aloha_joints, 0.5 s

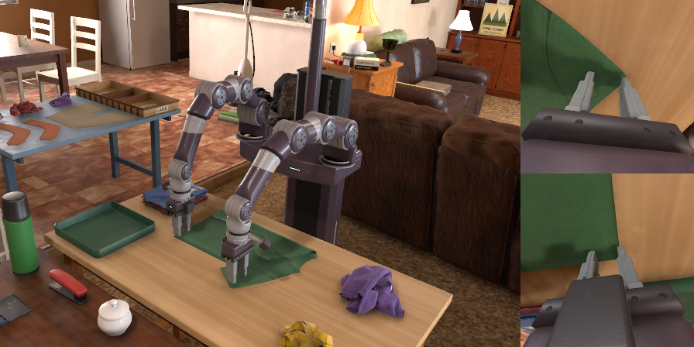R joints -4 47 27 76 0 30 -85, 506 -154 829, 0 0 -100, 100 -1 0, 33. L joints -3 70 3 59 0 47 -87, 596 159 832, 0 0 -100, 100 -2 0, 41. Torso joints 728. Base. Camera 1587 902 1711, -76 -52 -40, -58 81 5
[-0.058, 1.229, 0.061, 1.025, -0.005, 0.823, -1.527, 0.43, -0.077, 0.822, 0.469, 1.319, 0.005, 0.531, -1.486, 0.35, 0.728, 0.000, 0.000, 0.000]

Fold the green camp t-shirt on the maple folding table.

[-0.058, 1.265, 0.063, 0.998, -0.005, 0.807, -1.527, 0.43, -0.076, 0.854, 0.475, 1.300, 0.005, 0.509, -1.485, 0.35, 0.728, 0.000, 0.000, 0.000]
